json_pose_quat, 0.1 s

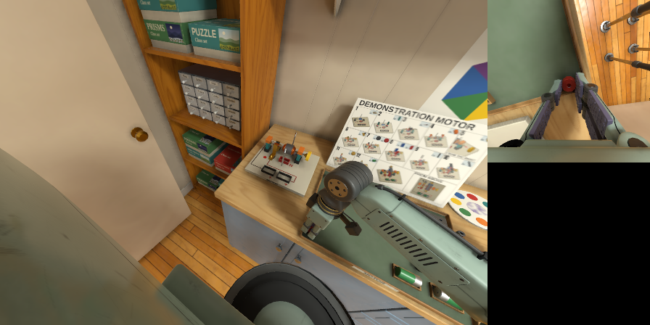R 519 -36 37, 0 0 -100, -95 31 0, 23. Base. Camera 225 42 558, 59 36 -72, 52 -85 0
{"arm": {"position": [0.519, -0.036, 0.037], "rotation": [0.001, 0.587, -0.809, -0.002], "gripper": 0.023}, "base": [0.000, 0.000, 0.000]}

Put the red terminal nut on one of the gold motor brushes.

{"arm": {"position": [0.519, -0.036, 0.045], "rotation": [0.001, 0.591, -0.807, -0.002], "gripper": 0.013}}
